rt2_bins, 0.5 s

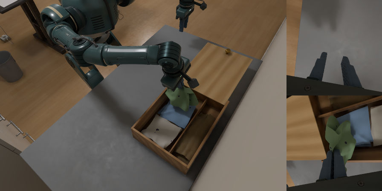R 639 -132 172, 6 34 -94, 0 -94 -35, 3. L 420 266 114, -1 0 -100, 6 -100 0, 32. Base. Camera 841 -560 739, -40 43 -80, 79 62 -6

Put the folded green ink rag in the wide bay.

0 127 120 110 128 128 128 245 128 128 128 128 128 128 182 128 128 128
